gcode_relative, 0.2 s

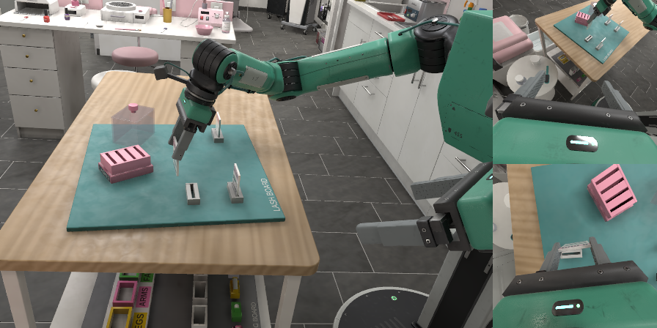R 722 -332 131, 36 -8 -93, -21 -98 0, 55. L 657 201 313, 20 -78 -59, -96 -28 5, 110. Camera 1009 443 573, -45 -74 -50, -88 47 10

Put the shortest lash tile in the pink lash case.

T1 G91 G1 X30.5 Y-31.9 Z13.0 A-0.1 B-0.3 C6.4 S45.2
T2 G91 G1 X0.3 Y-0.2 Z-0.1
